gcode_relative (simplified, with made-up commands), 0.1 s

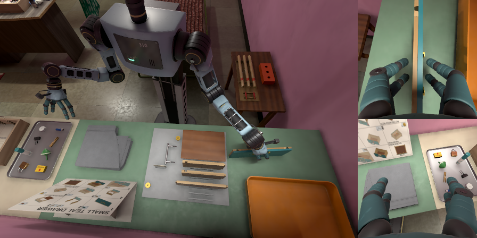R 411 -400 260, 64 5 -77, 9 -100 0, 112, tips 19 -66 131, 19 66 131, -19 66 131, -19 -66 131. L 216 653 96, -19 46 -87, 93 37 0, 34, tips 19 25 131, 19 -25 131, -19 -25 131, -19 25 131. Base. Camera 584 374 947, -43 -21 -88, -34 94 -6

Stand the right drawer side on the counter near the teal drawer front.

T2 G91 G1 X0.0 Y0.0 Z12.1 A0.0 B0.0 C0.0 S33.9
